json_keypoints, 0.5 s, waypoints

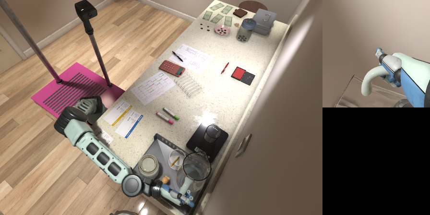R 1092 -218 305, 47 87 14, 88 -47 -7, 0, tips 46 84 65, 18 38 65, 4 37 53, -10 38 50, -25 45 65. Camera 1045 -367 1001, -29 44 -85, 83 56 1
{"arm": {"points": [1035.3, -322.7, 288.6, 1083.2, -213.7, 306.2, 1100.8, -223.0, 304.7], "thumb": [45.6, 83.8, 65.3], "index": [18.4, 38.0, 64.5], "middle": [3.8, 37.3, 53.1], "ring": [-10.1, 38.2, 50.1], "little": [-25.2, 44.8, 65.0]}}

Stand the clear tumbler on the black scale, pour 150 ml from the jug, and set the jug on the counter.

{"arm": {"points": [1028.3, -309.6, 301.0, 1076.4, -200.9, 320.0, 1094.0, -210.2, 318.3], "thumb": [46.2, 83.8, 65.1], "index": [19.1, 39.3, 58.7], "middle": [4.8, 38.3, 49.1], "ring": [-10.1, 39.1, 47.6], "little": [-25.2, 43.4, 63.6]}}
